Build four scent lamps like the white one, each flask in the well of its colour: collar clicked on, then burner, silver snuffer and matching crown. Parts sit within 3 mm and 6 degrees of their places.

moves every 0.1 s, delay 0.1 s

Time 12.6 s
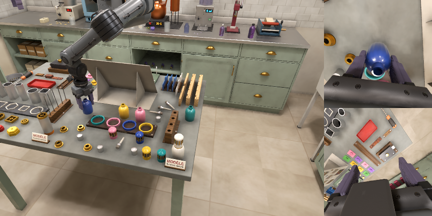C536 R288567597500600500431500573094e340488652 L399667486500600500569500573054e449556456

L542465482500487500500
L552474478500482500500e562482490
L557485476500477500500e568489495
L557493476500474500500e573503501
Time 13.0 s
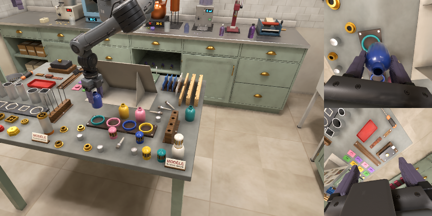C536 R288568597500600500431500573094e340488652 L419653478499600500550500587054e471546450

L558500476500474499500e574511508
L557507476500476499500
L553518477500480500500
L547527480500484500500
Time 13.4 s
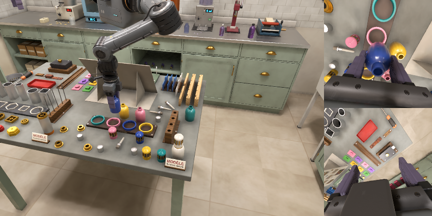C536 R288567597500600500431500573094e340488652 L444655467500600500514500599054e504549454

L535525485500489500500
L522518491500494500500
L509508496
L503502499
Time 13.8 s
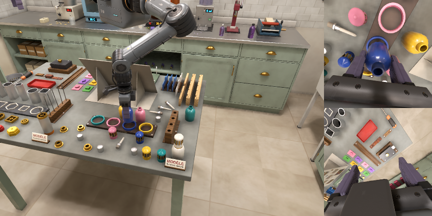C536 R288567597500600500431500573094e340488652 L458665462500600500499500600054e518552460

hold
hold
L499503500
L498508500500499500500
L499515500
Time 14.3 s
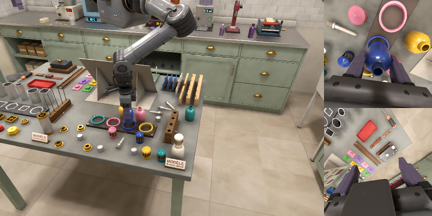C536 R288567597500600500431500573094e340488652 L458665462500600500500500600054e518552460

L500520500e491509497
L500516500e495510499
L500511500500500500514e498508500
L500506500
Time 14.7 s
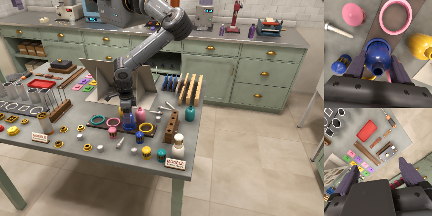C536 R288567597500600500431500573094e340488652 L458673462500600500499500600054e515556458

L500504500
hold
hold
hold
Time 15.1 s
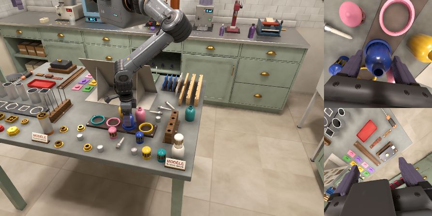C536 R288567597500600500431500573094e340488652 L457675462500600500499500600068e514557458

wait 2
L500492500
L500482500
L501469500
L503460503500497500504
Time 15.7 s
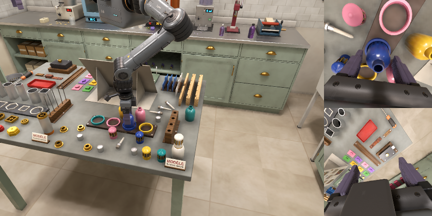C536 R288567597500600500431500573094e340488652 L457671462500600500499500600068e516556459

L509465511500489499500
L516477520500482499500
L523496528500475500500
L527511532500471500500
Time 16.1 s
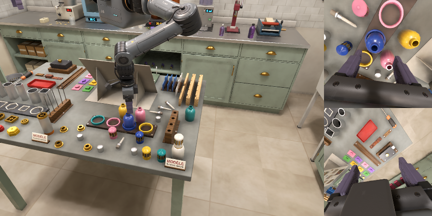C536 R288567597500600500431500573094e340488652 L461656466500600500483500599072e526552465

L521517527500476500500
L513517516500485500500
L506510507500493500500
hold
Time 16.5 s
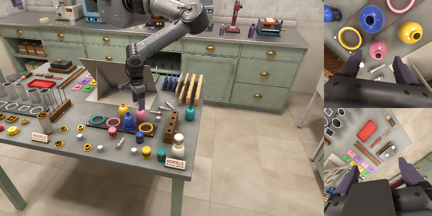C536 R288567597500600500431500573094e340488652 L470663477500600500450500587072e532553469

hold
hold
L499507500
L499514499
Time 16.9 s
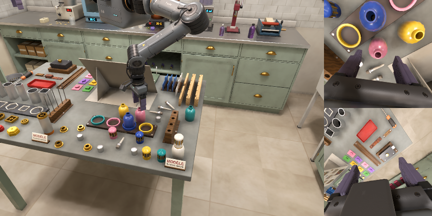C536 R288567597500600500431500573094e340488652 L471664478500600500449500586072e532553469

L500520499
L501524500
L501523501
L500519500500500500477
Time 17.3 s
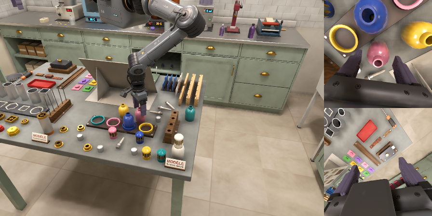C536 R288567597500600500431500573094e340488652 L471673478500600500449500586072e528555466

L500513500
L500507500
hold
hold
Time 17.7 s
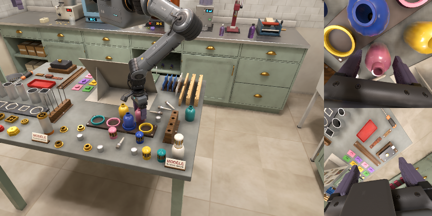C536 R288567597500600500431500573094e340488652 L471678478500600500449500586071e525557464

hold
L500500500
hold
L500500500500500500493
L500500500500500501504
hold
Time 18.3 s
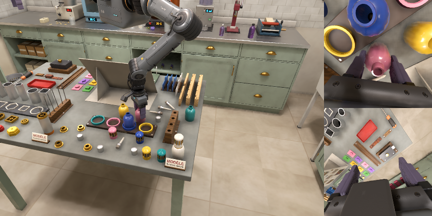C536 R288567597500600500431500573094e340488652 L471678478500600500449500586054e525557464

hold
L500495500
L499489500
L499478500
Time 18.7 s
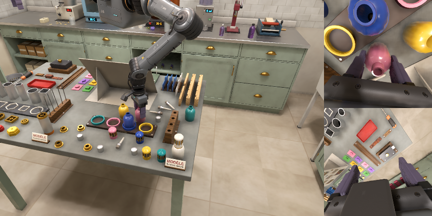C536 R288567597500600500431500573094e340488652 L471677478500600500449500586054e526557465

L499466499500501499500
L496455498
L490448497500502500500
L485448495500503500500
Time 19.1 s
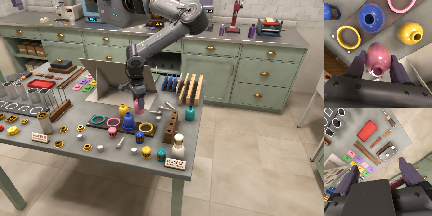C536 R288567597500600500431500573094e340488652 L469660477500600500450500587054e532553469

L480453494500504500500
L473463492500506500500
L468474490500507499500
L463489489501508499500
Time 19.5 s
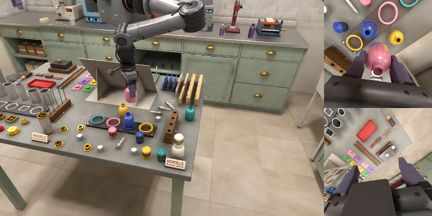C536 R288568597500600500431500573094e340488652 L459641474500600500457500590054e530550467

L462503489500508500500e458499476
L465521490500507501500
L470535490500506501500
L477545493500505500500
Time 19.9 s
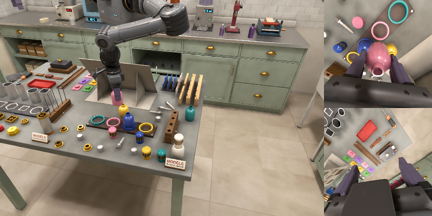C536 R288567597500600500431500573094e340488652 L443646469500600500468500595054e512551457

L482546495499504500500
L489536497500503501500
L494522498500502501500
L498510498
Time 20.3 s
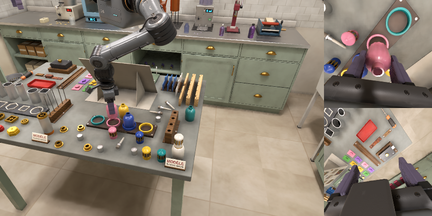C536 R288567597500600500431500573094e340488652 L436663467500600500473500596054e500558453

hold
hold
hold
L500503500
L500508500
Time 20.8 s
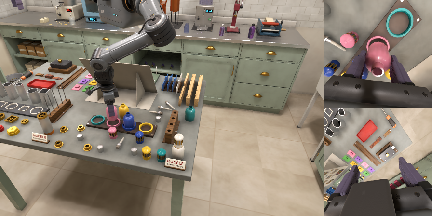C536 R288567597500600500431500573094e340488652 L436665467500600500474500596054e499559453

L500515500
L500520500e492505499
L500517500e494504499
L499510499500500500514
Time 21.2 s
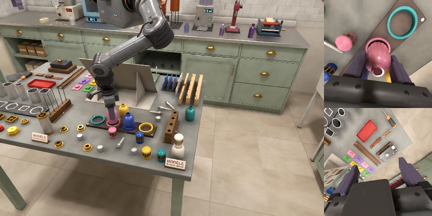C536 R288567597500600500431500573094e340488652 L436671467500600500473500596054e496562453

L500507500
L500504500
hold
hold
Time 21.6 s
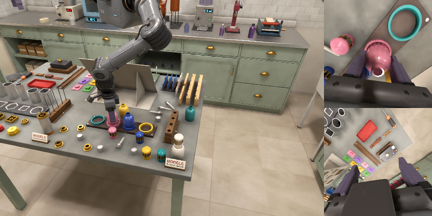C536 R288567597500600500431500573094e340488652 L436675467500600500474500596054e495563453

hold
hold
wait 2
L500492500
L500483500
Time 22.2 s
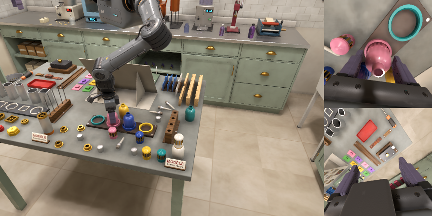C536 R288567597500600500431500573094e340488652 L436675467500600500474500596068e495563453

L501470501500499500500
L502460504500498500504
L508464512500495500500
L514476523500491500500
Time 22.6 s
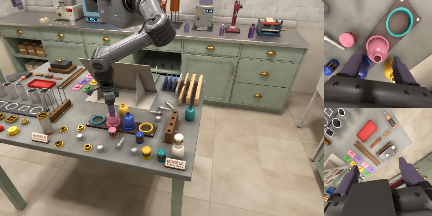C536 R288567597500600500431500573094e340488652 L436662468500600500472500596068e499558453

L521495534500487499500
L523511538500486500500
L519518531501489500500e504507503
L512517519501492500500
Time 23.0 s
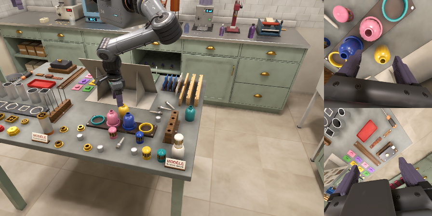C536 R288567597500600500431500573094e340488652 L444659481500600500456500590072e506558455

L504510509500496500500
hold
hold
hold
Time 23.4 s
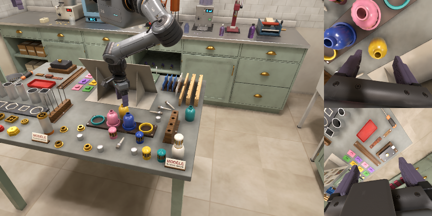C536 R288567597500600500431500573094e340488652 L448663487500600500449500586072e505560455

L500506499
L500513499
L500521500
L500525501
